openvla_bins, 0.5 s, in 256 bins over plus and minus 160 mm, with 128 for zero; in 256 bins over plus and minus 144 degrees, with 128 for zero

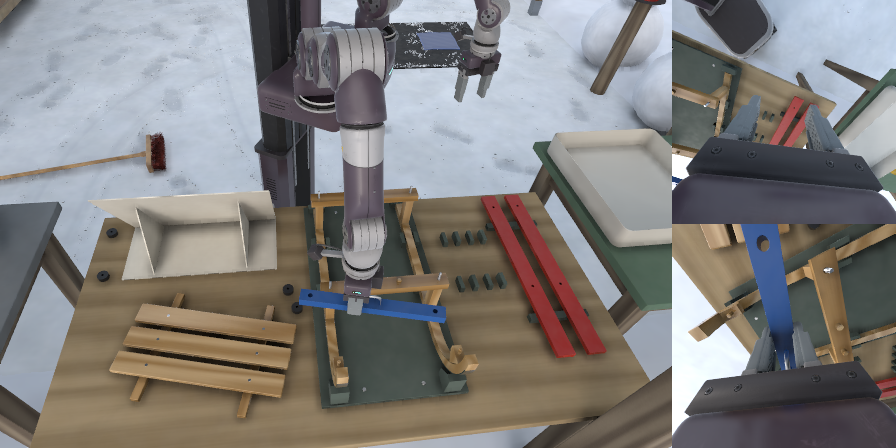R 40 163 902, -4 67 74, 12 -73 67, 27. L 378 -366 1217, -2 67 74, 94 -24 25, 64. Base. Camera 994, 3 -67 -74

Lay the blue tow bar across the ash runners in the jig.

127 128 128 128 128 128 47 127 128 128 128 128 128 173 141 136 128
